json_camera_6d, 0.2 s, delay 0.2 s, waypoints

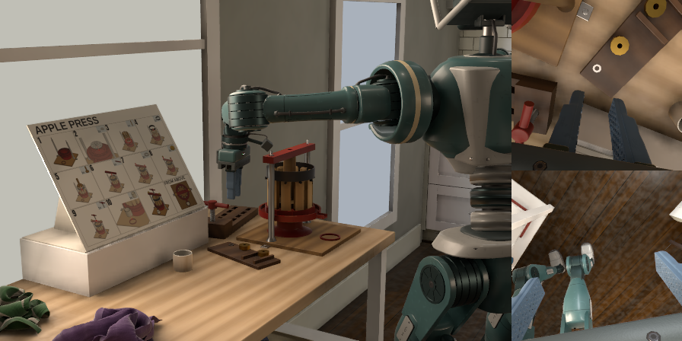R 683 -110 2024, -1 98 22, 94 -7 32, 110. L -57 59 1838, -3 98 22, -34 20 -92, 26. Base. Camera 601, 0 -98 -21
{"right": {"position": [0.683, -0.110, 2.024], "rotation": [-0.328, -0.206, 0.922, 0.945, -0.065, 0.321], "gripper": 0.110}, "left": {"position": [-0.057, 0.059, 1.838], "rotation": [0.939, 0.100, -0.329, -0.343, 0.197, -0.918], "gripper": 0.026}, "base": [0.000, 0.000, 0.000]}

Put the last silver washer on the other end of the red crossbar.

{"right": {"position": [0.683, -0.110, 2.024], "rotation": [-0.329, -0.200, 0.923, 0.944, -0.073, 0.321], "gripper": 0.110}, "left": {"position": [-0.057, 0.147, 1.857], "rotation": [0.956, 0.094, -0.279, -0.292, 0.201, -0.935], "gripper": 0.026}, "base": [0.000, 0.000, 0.000]}
